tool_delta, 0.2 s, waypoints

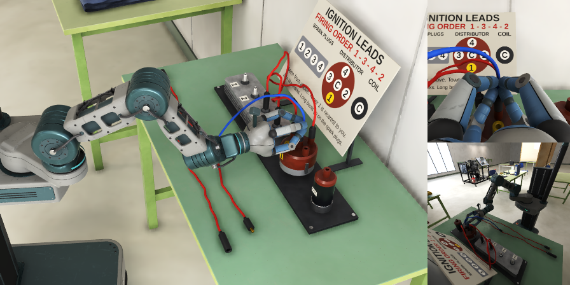R 237 1025 1251, 93 -4 35, 28 71 -65, 5, tips 0 -14 158, 12 0 158, 0 11 157, -14 0 157. Base. Camera 1204, 0 65 76, 100 0 0

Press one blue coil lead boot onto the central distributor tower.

R490509500497497499495t500526484i464500473m500466474r535500475 B500500500
